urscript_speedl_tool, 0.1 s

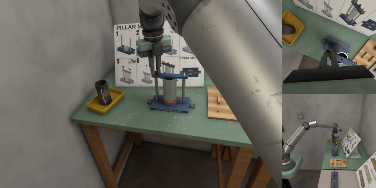R 21 306 583, 0 100 0, 96 0 28, 11. Camera 460, -6 57 82, 99 11 0

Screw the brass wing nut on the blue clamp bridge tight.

speedl(in_tool([0.000, 0.000, 0.000, 0.00, 0.00, 0.00]), a=5)
rq_move(255)
